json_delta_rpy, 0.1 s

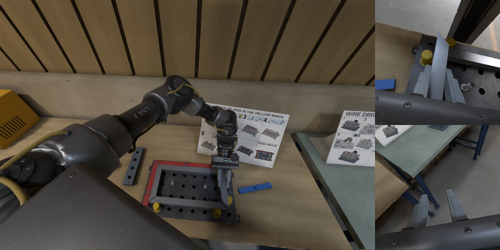R 232 -604 186, 75 -24 -61, -29 -96 0, 34. L 410 29 114, -66 -31 -69, -42 91 0, 25. Base. Camera 120 41 728, 61 35 -72, 50 -87 0

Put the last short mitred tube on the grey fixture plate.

{"left": {"grip": 0.00}}
